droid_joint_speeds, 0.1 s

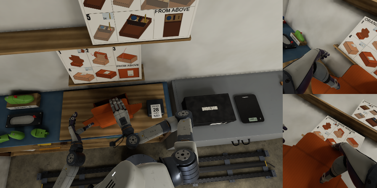R joints 39 30 -87 130 -46 -90 81, 463 -23 277, 77 7 -63, 63 5 77, 96, tips 15 -12 123, 21 116 120, 4 108 125, -13 110 120, -28 106 101. L joints -12 46 -24 134 -29 -38 140, 474 170 264, 64 -72 -29, -76 -64 -8, 96, tips 15 12 123, 21 -105 124, 4 -106 125, -12 -107 122, -28 -103 103. Torso joints 875. Base. Camera 140 -68 1236, 35 -13 -93, -34 -94 0

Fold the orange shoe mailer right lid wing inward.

[0.15, -0.07, 0.44, -0.17, 1.29, 0.03, -0.24, 0.00, 0.000, 0.000, 0.000, -0.001, -0.019, 0.009, 0.000, 0.000, 0.000, 0.000, 0.000, 0.000, 0.000, 0.000, 0.000, -0.41, -1.06, -0.25, 0.02, -1.16, -0.88, 0.17, 0.00, 0.000, 0.000, 0.000, 0.000, 0.000, 0.000, 0.000, 0.000, 0.000, 0.000, 0.000, 0.000, 0.000, 0.000, 0.000, 0.007, 0.000, 0.000, 0.00]
